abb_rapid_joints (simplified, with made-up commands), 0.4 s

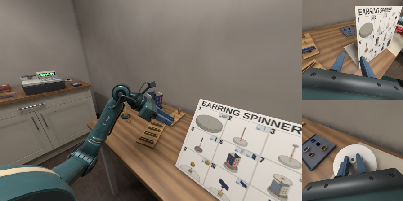R joints 70 54 -71 61 -68 39 -42, 683 -381 896, 71 40 -58, 50 -87 1, 21. L joints 42 32 -8 118 -101 92 -10, 469 143 1050, 40 -72 -56, -87 -49 1, 45. Torso joints 328. Base. Head 26 24. Camera 112 41 1291, 82 41 -40, 44 -90 0
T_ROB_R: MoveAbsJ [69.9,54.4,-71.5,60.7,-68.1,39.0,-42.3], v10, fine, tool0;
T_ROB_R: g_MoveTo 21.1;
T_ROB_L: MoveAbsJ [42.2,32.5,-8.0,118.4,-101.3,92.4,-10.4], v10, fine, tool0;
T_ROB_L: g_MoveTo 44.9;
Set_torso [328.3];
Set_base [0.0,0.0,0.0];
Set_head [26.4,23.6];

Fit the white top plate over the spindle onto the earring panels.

T_ROB_R: MoveAbsJ [76.8,55.9,-72.0,62.9,-71.4,44.4,-36.1], v200, fine, tool0;
T_ROB_R: g_MoveTo 0.1;
Set_base [0.0,0.1,0.0];
